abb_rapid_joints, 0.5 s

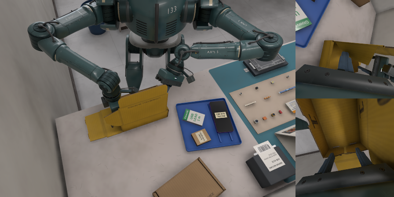R joints 105 40 -109 105 -82 79 -50, 450 -167 78, 2 -1 -100, 93 38 1, 66. L joints 98 37 -100 134 49 -65 138, 411 20 120, 57 -39 -73, 28 -74 61, 0. Torso joints 307. Base. Camera 864 -18 865, -52 -2 -86, -2 100 -1
T_ROB_R: MoveAbsJ [105.2,40.3,-109.1,104.8,-81.8,78.5,-50.4], vmax, fine, tool0;
T_ROB_R: g_MoveTo 66.0;
T_ROB_L: MoveAbsJ [97.6,36.5,-100.2,133.7,48.5,-65.0,137.9], vmax, fine, tool0;
T_ROB_L: g_MoveTo 0.0;
Set_torso [307.5];
Set_base [0.0,0.0,0.0];

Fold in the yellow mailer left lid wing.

T_ROB_R: MoveAbsJ [103.7,40.2,-109.8,104.2,-82.4,77.2,-50.8], vmax, fine, tool0;
T_ROB_R: g_MoveTo 67.8;
T_ROB_L: MoveAbsJ [96.5,33.8,-100.8,127.2,44.6,-65.5,137.4], vmax, fine, tool0;
T_ROB_L: g_MoveTo 0.2;
